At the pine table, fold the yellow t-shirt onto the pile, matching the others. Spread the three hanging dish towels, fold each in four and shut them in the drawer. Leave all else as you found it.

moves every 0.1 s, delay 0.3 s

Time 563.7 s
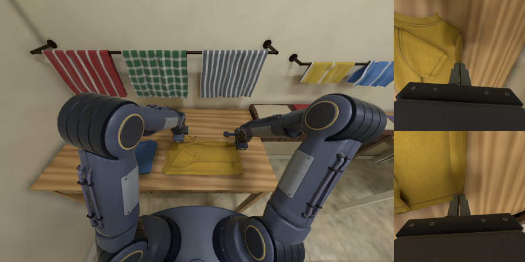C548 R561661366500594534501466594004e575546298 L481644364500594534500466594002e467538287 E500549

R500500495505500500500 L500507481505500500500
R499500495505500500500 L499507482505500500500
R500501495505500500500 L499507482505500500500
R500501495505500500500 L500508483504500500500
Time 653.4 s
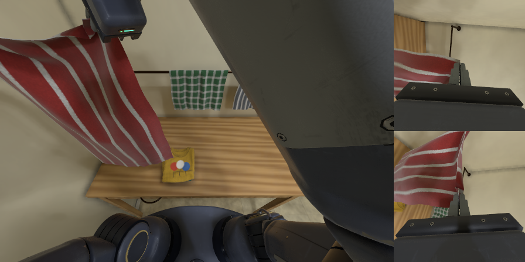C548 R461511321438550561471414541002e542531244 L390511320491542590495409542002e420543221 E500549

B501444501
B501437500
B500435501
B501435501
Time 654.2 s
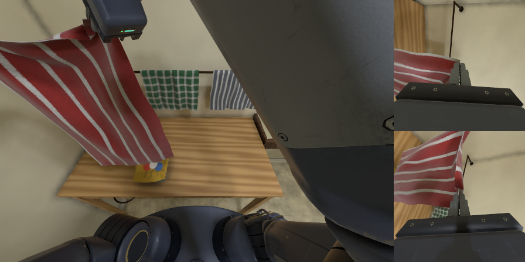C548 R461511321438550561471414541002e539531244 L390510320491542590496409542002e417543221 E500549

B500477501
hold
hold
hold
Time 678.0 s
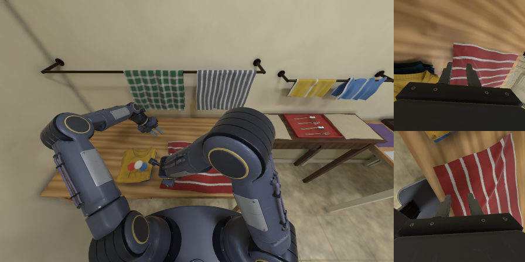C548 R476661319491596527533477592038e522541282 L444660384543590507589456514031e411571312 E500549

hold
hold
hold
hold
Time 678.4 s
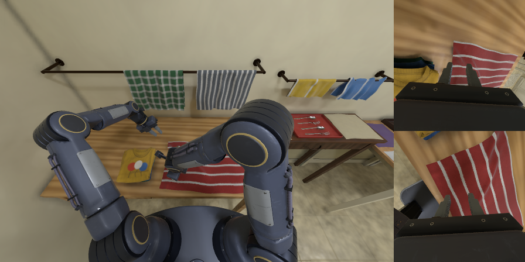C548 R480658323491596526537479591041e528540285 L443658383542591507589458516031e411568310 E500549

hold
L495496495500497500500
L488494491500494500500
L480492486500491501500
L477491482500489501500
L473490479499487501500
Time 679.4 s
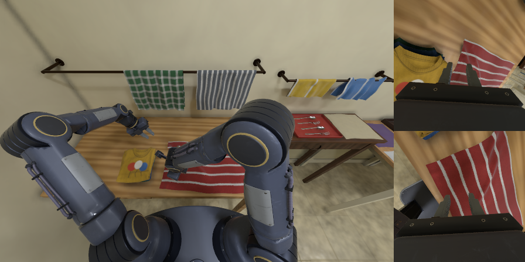C548 R480658323491596526537479591041e528540285 L431654375538591514585459533031e408561300 E500549

L473495474499485501500
L474496474499485500500
L474497474499485501500
L476497474499486501500
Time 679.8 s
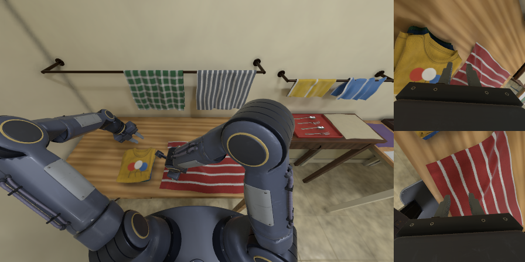C548 R481658323491596526537479591041e528540285 L419652365534592522577460550031e407554289 E500549

L477497474499486501500
L477498473500486501500
L477499472500485501500
L478500471501486500500
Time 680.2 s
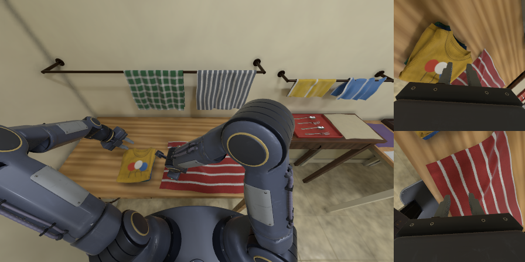C548 R481658323491596526537479591041e528540285 L410651356528592526567461564031e408548280 E500549

L479501470502487499500
L479502469504488499500
L480504468505489499500
L479506466505489499500
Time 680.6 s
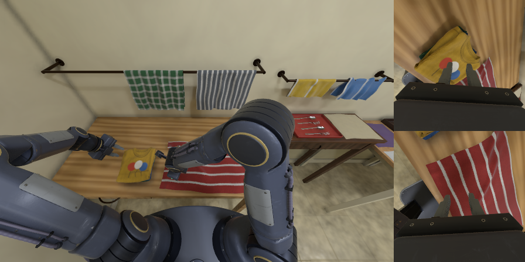C548 R481658323491596526537479591041e528540285 L399651343521592533550461577031e409544272 E500549

L480508466504489499500
L481510466504488498500
L481511466504488498500
L483512466504488499500
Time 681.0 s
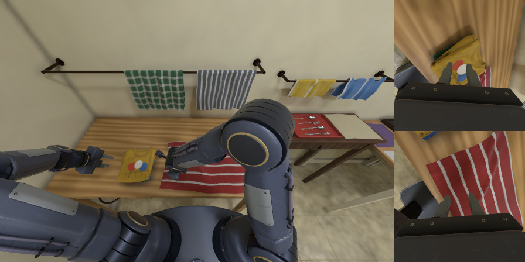C548 R481658323491596526537479591041e528540285 L390653330517589542537455581031e410542264 E500549

L484513467504489499500
L487514468505489499500
L489515470505489498500
L491515472504489498500e487509487
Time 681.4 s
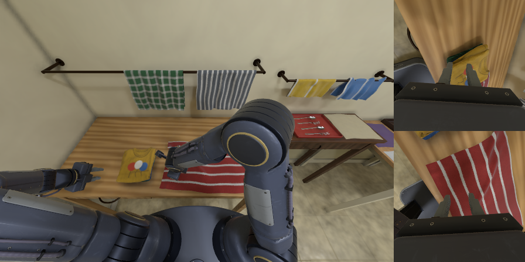C548 R481658323491596526537479591041e529540285 L383658316511586550521449584031e409542259 E500549

L493516474504490499500
L494520474505493500500
L496524474505497500500
L496528474505499500500
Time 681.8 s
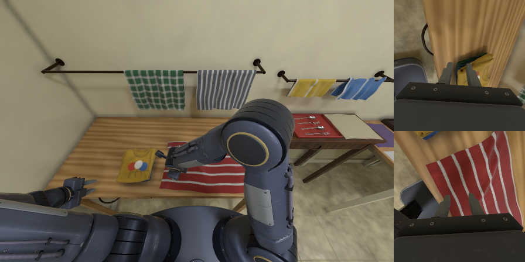C548 R481658323491596526537479591041e529540285 L378664305505582556507443582031e405545255 E500549

L496531475505499500500
L497534476505498500500
L498535478505498500500
L499535482505499500500
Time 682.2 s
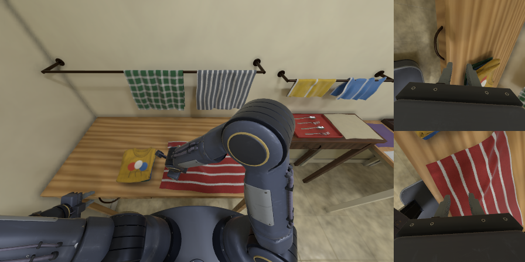C548 R481658323491596526537479591041e529540285 L376675294502578562503438578031e396552249 E500549

L499535486505499500500
L500532492504499500500
L500529499503499500500
L501524509
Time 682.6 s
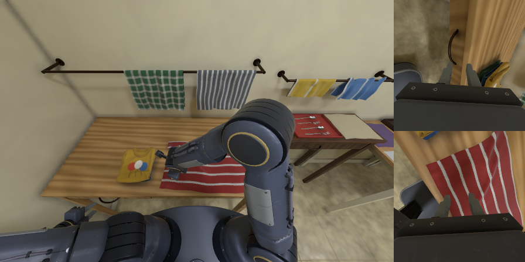C548 R481658323491596526537479591041e529540285 L374690286501573568501432573031e385568240 E500549

L501520516
L501514518
L501510515
L501504507
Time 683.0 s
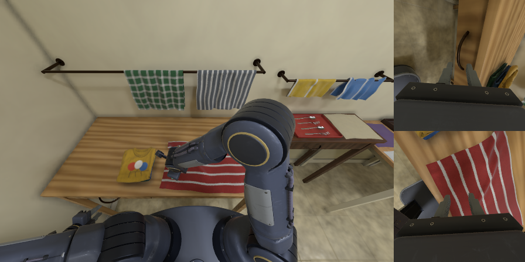C548 R481658323491596526537479591041e529540285 L374702288501570571500429570031e378582235 E500549

L501501502
hold
hold
L500501501
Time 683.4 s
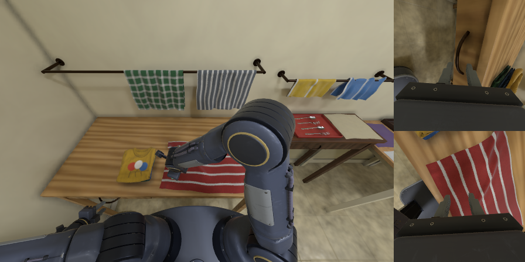C548 R481658323491596526537479591041e529540285 L374706293501571571500429571031e376587236 E500549

L499503502
L499506503
L499507504500499500497
L499508505
L498509506
L499509506
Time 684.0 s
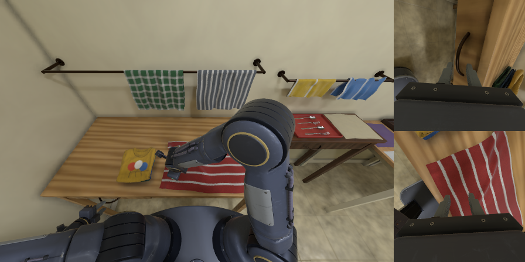C548 R481658323491596526537479591041e529540285 L374707293501571571500429571031e375589236 E500549

L500509506
L500508507
L501508508
L501507507
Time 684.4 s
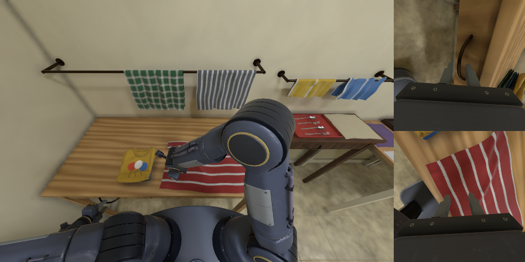C548 R481658323491596526537479591041e529540285 L373711296500571571499429571028e374593237 E500549

L501506506
L501504505
L501502503
hold
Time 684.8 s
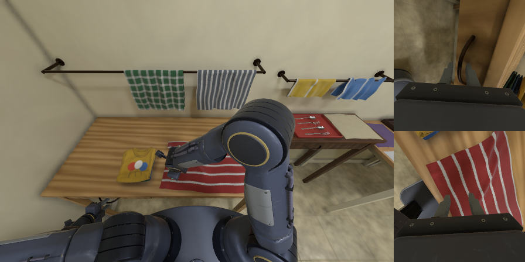C548 R481658323491596526537479591041e529540285 L373715299500571571499429571028e373597238 E500549

hold
L501499500500500500486
hold
hold
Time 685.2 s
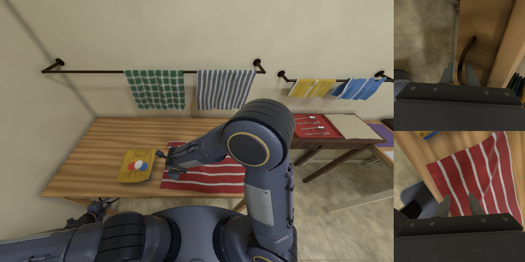C548 R481658323491596526537479591041e529540285 L373716301500571571499429571028e372599239 E500549

hold
L501499499500500501486
hold
hold
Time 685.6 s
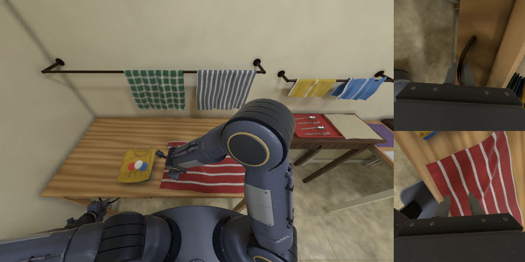C548 R481658323491596526537479591041e529540285 L373716301500571571499429571014e372599239 E500549

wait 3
L501500496
L501500493
L501500487
L501499484
L501500482
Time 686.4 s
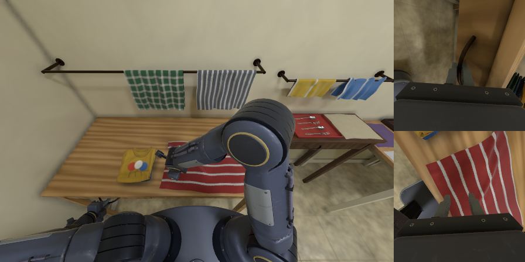C548 R481658323491596526537479591041e529540285 L373716301500571571500429571011e372599239 E500549

L501500481
L501500480
L501500480
L501500480
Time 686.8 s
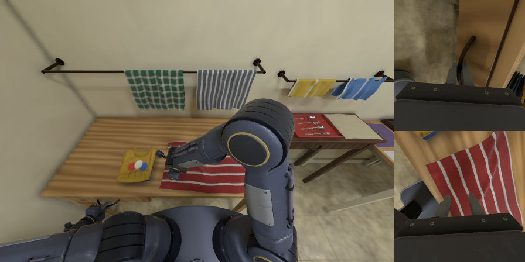C548 R481658323491596526537479591041e529540285 L373716296500571571500429571011e373598237 E500549

L501500480
L500500481
L500500480
L500500480
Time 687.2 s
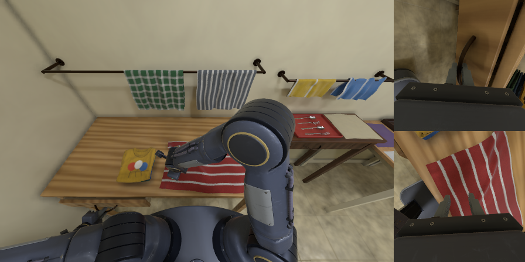C548 R481658323491596526537479591041e529540285 L373716288500570571500429570011e373597234 E500549

L500500480
L500500480
L500500480
L500500481
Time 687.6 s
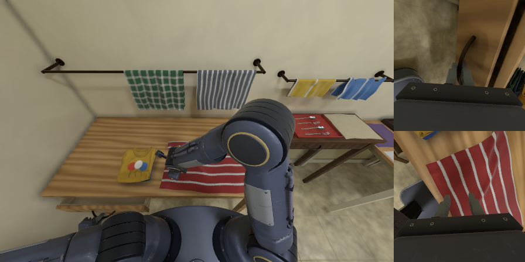C548 R481658323491596526537479591041e529540285 L373716281500570571500429570011e374597231 E500549

L500500481
L500500480
L500500480
L500500480
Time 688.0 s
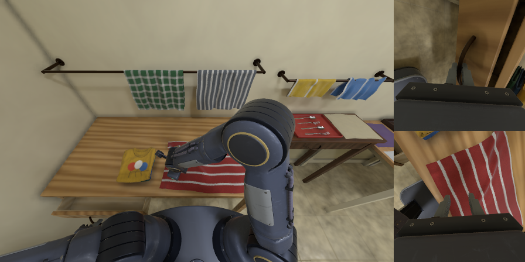C548 R481658323491596526537479591041e529540285 L373716274500570571500429570011e375597228 E500549

L500500480
L500500481
L500500481
L500500480499500500500
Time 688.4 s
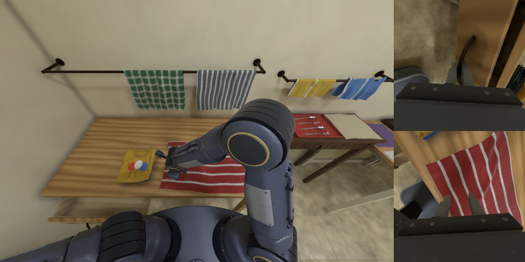C548 R481658323491596526537479591041e529540285 L373716267500570571500429570011e376597226 E500549

L500500480
L500500481
L500500481
L500500480
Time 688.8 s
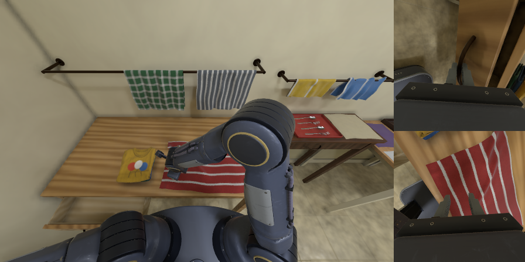C548 R481658323491596526537479591041e529540285 L373716261500570571500429570011e377597223 E500549

L500500481
L500500482e499503501
L500500485e498503503
L500500489e499503501
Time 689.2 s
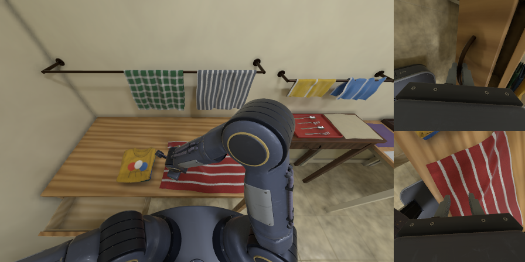C548 R481658323491596526537479591041e529540285 L373716254500570571500429570011e378597221 E500549

L500500491e500500500
hold
hold
hold
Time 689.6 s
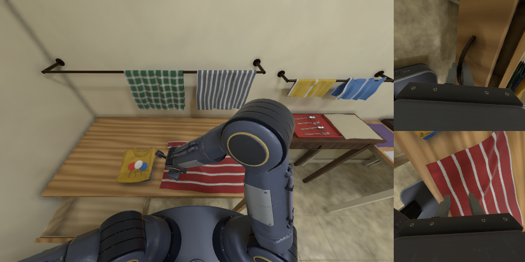C548 R481658323491596526537479591041e529540285 L373716247500570571500429570011e378598221 E500549

L500500497
L500500494
L500500490
L500500487
L500500485
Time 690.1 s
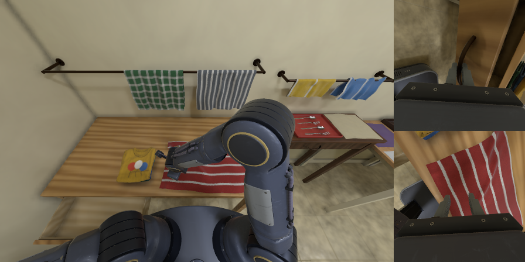C548 R481658323491596526537479591041e529540285 L373716246500571571500429571011e378598220 E500549

L501500484e500504498
L501500485e498505502
L501500485e498506502
L501500485e500504499
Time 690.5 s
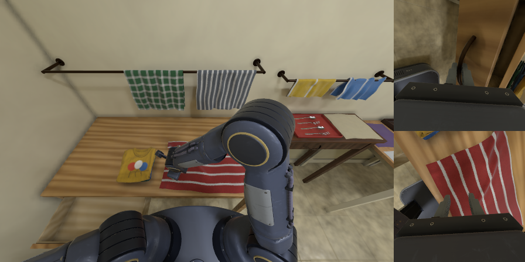C548 R481658323491596526537479591041e529540285 L373716242501570571500429570011e378599219 E500549

L501500485e501505496
L501500485
L502500485
L502500485
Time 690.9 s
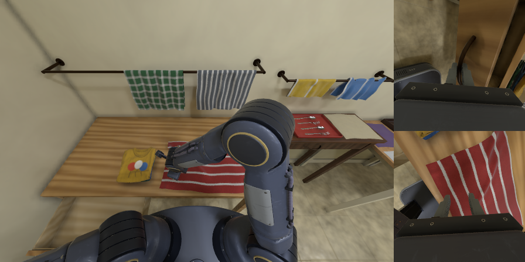C548 R481658323491596526537479591041e529540285 L373716236500570571500429570011e378601219 E500549

L502500484e500505498
L502500485e498507502
L502500488e498505503
L502500491e499504501
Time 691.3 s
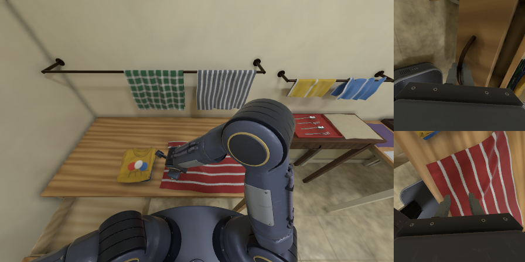C548 R481658323491596526537479591041e529540285 L373716230500570571500429570011e379602217 E500549

L502500493
hold
hold
hold
